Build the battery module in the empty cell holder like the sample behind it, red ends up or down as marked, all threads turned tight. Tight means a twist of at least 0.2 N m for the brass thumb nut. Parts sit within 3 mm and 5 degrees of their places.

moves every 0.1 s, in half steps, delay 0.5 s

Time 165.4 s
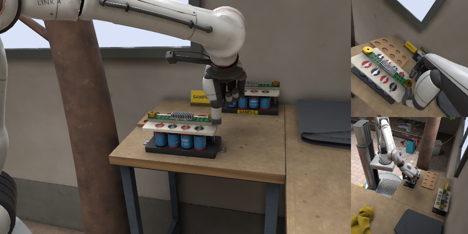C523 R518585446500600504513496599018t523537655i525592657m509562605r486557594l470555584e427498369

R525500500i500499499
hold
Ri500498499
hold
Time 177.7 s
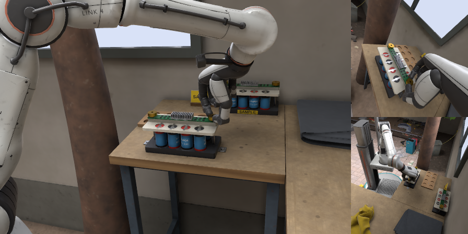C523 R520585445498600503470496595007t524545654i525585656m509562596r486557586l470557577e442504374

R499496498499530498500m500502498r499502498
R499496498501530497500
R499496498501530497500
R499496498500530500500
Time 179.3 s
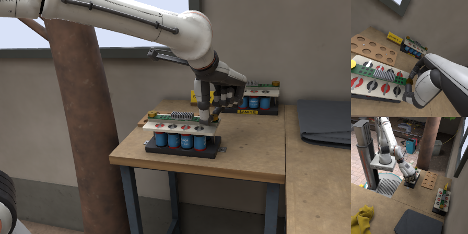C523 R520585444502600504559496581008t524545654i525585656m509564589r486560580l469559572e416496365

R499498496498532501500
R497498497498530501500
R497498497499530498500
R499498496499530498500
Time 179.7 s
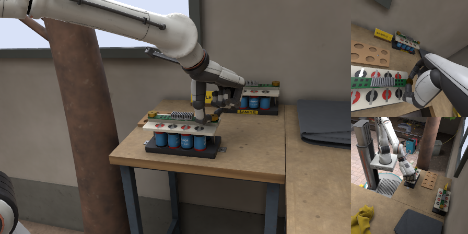C523 R520585444503600504576495565008t524545654i525585656m509564589r486560580l469559572e413496363

R499496496498532501500
R499498496498532501500
R497498497500532500500
R497496497500530500500
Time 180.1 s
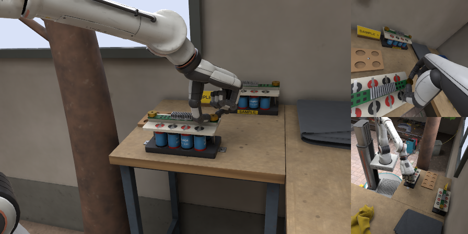C523 R520585443503600503589496545008t523545654i525585656m509564589r486560580l469559572e411495363

R499498496498518501500
hold
R498496494500502500500t505516493r500502499
hold
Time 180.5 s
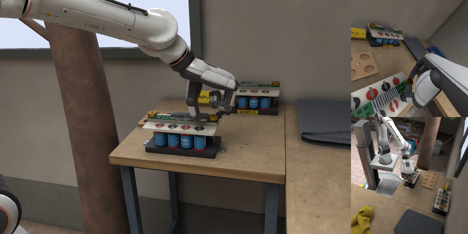C523 R520585443504600502597495524008t523545654i525585656m509564589r486560580l469559572e412496364

hold
R499498498500500500500
hold
hold
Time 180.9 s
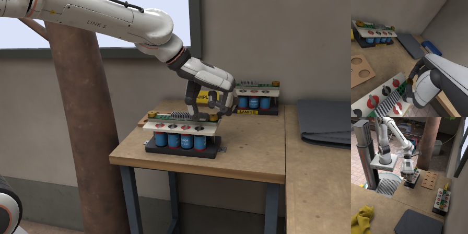C523 R520585443504600502599495513008t522545654i525585656m509564589r486560580l469559572e413496365

hold
R499498498500500500500
hold
hold
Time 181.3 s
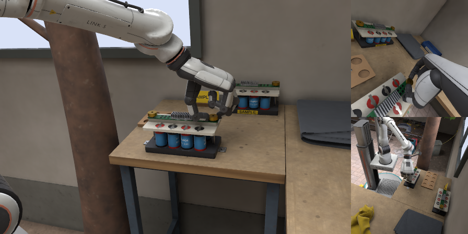C523 R520585443505600502599495514009t523545654i525585656m509564589r486561579l469559572e413496365

hold
Ri503485492
Rt502508497i501492497
Rt500499500i500499500
Ri500501500
Rt500499500i500502500
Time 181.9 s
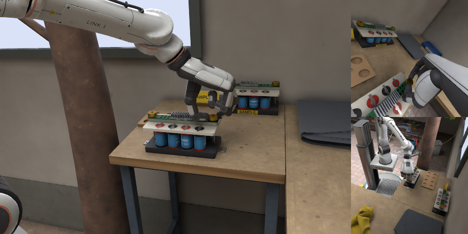C523 R520585443505600501599495514008t524545654i525585656m509564589r486561579l469559572e413496365

Rt500499499i500502499r501500500l499500500
Rt500497500i499503500
Rt500492502i499509500m500498506r500499502l500499502
Rt500494500i499508500m500499508r499497509l502497508
Rt500498500i499505500m500499508r499498506l501498505
Rt501501499m499500509r500496506l501498508
Rm499499508r500497505l501499506
hold
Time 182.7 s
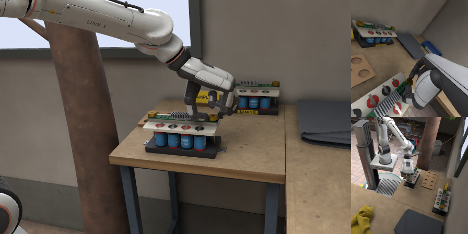C523 R520585443505600501599495514014t523541654i525589656m509564589r487561579l468559572e413496365

Rr500500503
R497498499500498500500i500499500m500500501r500501502l500500501
R497498497500496500500m500500501r500501502
R499498496500494500500r500501502
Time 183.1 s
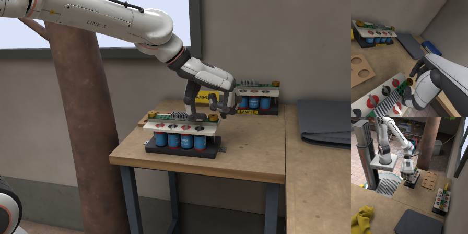C523 R520585443505600502599495514021t524537655i524596657m509562601r486557587l469556580e413496365

R499498498500486500500
R500498500500478500500r500500501
R498498501501470502500
R500500500501462502500
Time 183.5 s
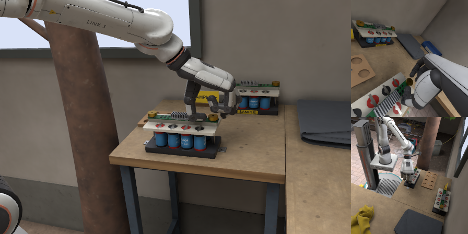C523 R520585443505600501599495515020t524537655i524596657m508562604r486556592l470555584e412496365

R500500500502458499500
R500500500502460499500
R500498500502462499500
R502498499502462499500
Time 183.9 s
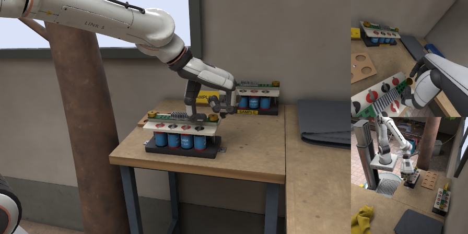C523 R520585443504600501596496528020t524538655i524596657m509561605r486557593l469555584e411495363

R500498500503460501500
R500500500501458502500
R501500502501456502500
R499500503503454501500
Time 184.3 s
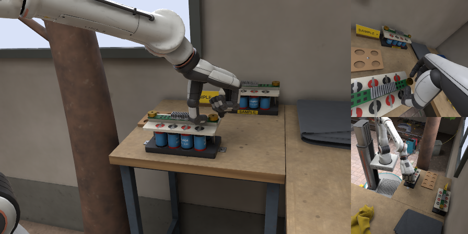C523 R520585443503600502583496555020t524538655i524595657m509561605r486557593l469555584e412495363

R499498503503450501500
R498498501503450501500
R498498501501450502500
R498500501501454502500
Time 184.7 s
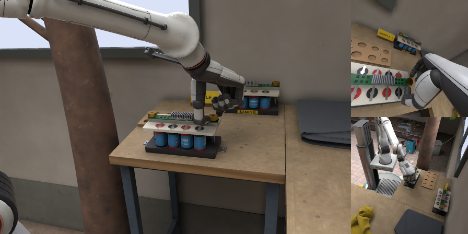C523 R520585443503600503562496578020t524538655i524595657m509561605r486557593l469555584e416496365

R498500501501474504500
R498500501501492504500
hold
hold
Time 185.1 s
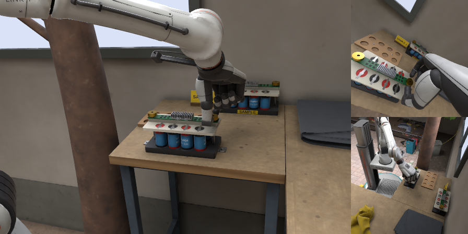C523 R520585444502600504529495595020t524538655i524595657m509561605r486557593l469555584e425497368

R499498498500502500500t500503500i501496500
R499500498500504500500t500505500i501495500
R497500499500506500500i501495500
R498498501500508500500i500494500
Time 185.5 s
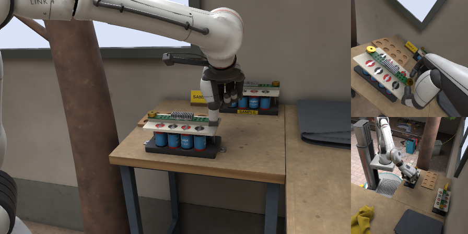C523 R520585444501600505513495599020t524538655i524595657m509561605r486557593l469555584e429498369

R498498501500510500500t500502500i500494500
R499500498500510500500i500494500
R499500498500514500500t500498500i500499499
R499498498499518498500t500504498i501493497m500500498r500501498l501500499
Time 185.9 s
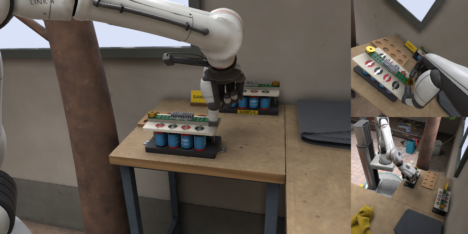C523 R520585444500600505516495599014t524542655i525591657m509561605r486557593l469555584e428498369

R497498499499520498500t501511495i502488493m500500496r500500496l501501496
R497498499500520500500t501516493i503483491m500500495r500500496
R497498499500520500500t502514494i503485492m500500495r500500496l501501496
R497496499499520498500t502515495i503483493m500500495r499500496l501501497
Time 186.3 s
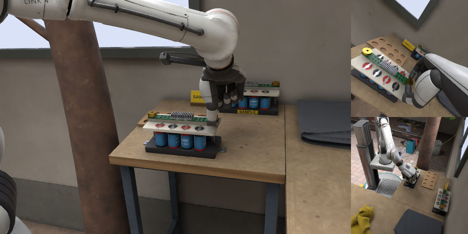C523 R520585444500600505524495597011t524543655i525587658m509561605r486557593l469555584e426498368

R497496497499522498500t503515495m500500496r499500496l501501497
R499496496500522500500m500500496r500501496l500501497
R499498496500522500500i503484491m500500496r500501496l500501497
R499498496499522498500m500500496r500501496l500501497
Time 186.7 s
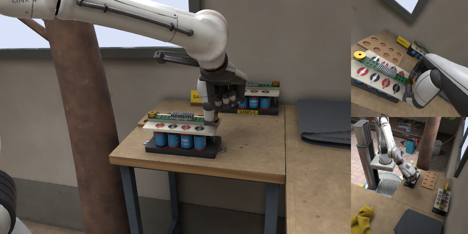C523 R520586444501600504539496592007t523545653i525585656m509561600r486557589l470556580e422497367

R499498496499522498500m500501496r500501496l500501497
R499498496499522498500
R499498496499522498500t506515494i503484492m500502498r499502498l500501498
R499498496502522499500
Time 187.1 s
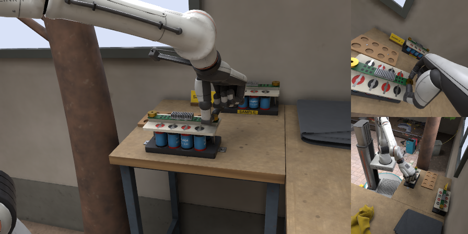C523 R520585444501600504553496584007t522545654i525585657m509561594r486558584l470558576e418496365

R499498496502516499500
R499498496499510498500m500501499r500502499
R499498496499508498500
R499498496500508500500
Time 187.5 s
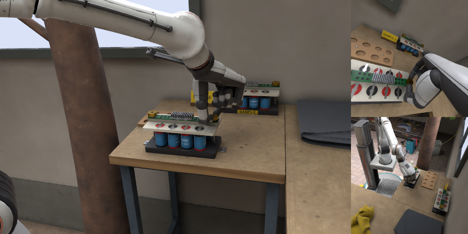C523 R520585444502600503566496575007t521545654i525585656m509563590r486559580l469559573e415496364

R499498496500510500500
R499498496500510500500
R497498497500508500500
R497498497500508500500
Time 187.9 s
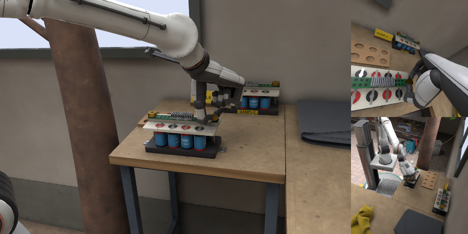C523 R520585444503600504572495569008t521545654i525585656m509564589r486561579l469560572e413496364

R499498496500508500500t508515494
R499498496500510500500
R499498496499510498500
R497498497499508498500
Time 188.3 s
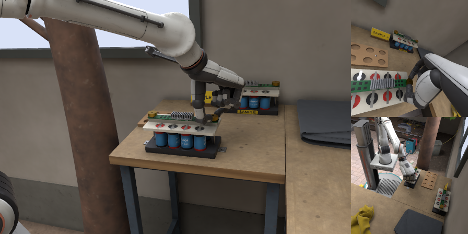C523 R520585444503600503576496565008t521545654i525585656m509564589r486561579l469560572e413496363

R497498497500508500500
R499498496500510500500
R499498496500510500500
R497498497500508500500
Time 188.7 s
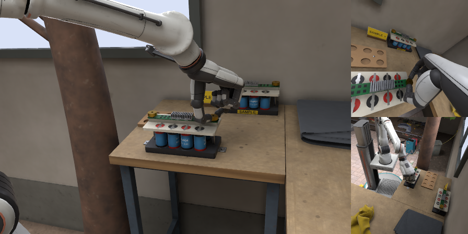C523 R520585443503600503580496560008t522545654i525585657m509564589r486561579l469560572e412496363

R497498497500508500500
R497498497500510500500
R497498497500510500500
R497498497500508500500
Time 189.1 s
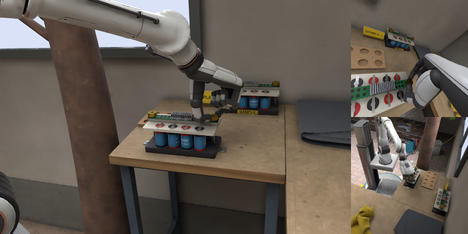C523 R520585443503600503583496556008t522545654i525585657m509564589r486561579l469560572e412495363

R497498497500508500500
R497498497499510498500
R499498496499510498500
R497498499500500500500
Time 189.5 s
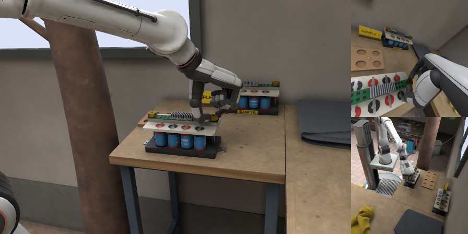C523 R520585443503600503586496551008t522545654i525585657m509564589r486561579l469560572e412495363

Rt509516493i503485492
hold
hold
hold
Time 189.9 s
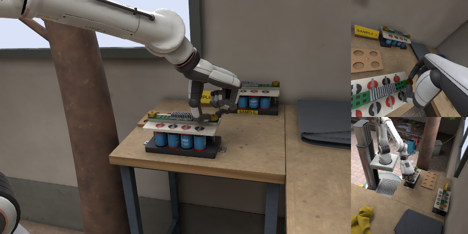C523 R520585443504600503588496547008t522545654i525585657m509564589r486561579l469560572e411495363

Rt507515494
Rt504507498i501493497
Rt499500500i500499500
Rt500499500i500501500
